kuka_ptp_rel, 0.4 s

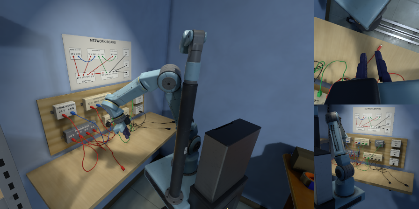R joints -95 21 -48 113 -16 95 140, 239 291 1054, -26 -34 -91, -79 62 0, 18. Torso joints 505. Base. Camera -395 556 1496, 76 -54 -36, -56 -83 6

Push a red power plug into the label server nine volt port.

PTP_REL {A1 -2.05, A2 8.64, A3 -6.66, A4 5.88, A5 23.94, A6 -6.68, A7 16.32}
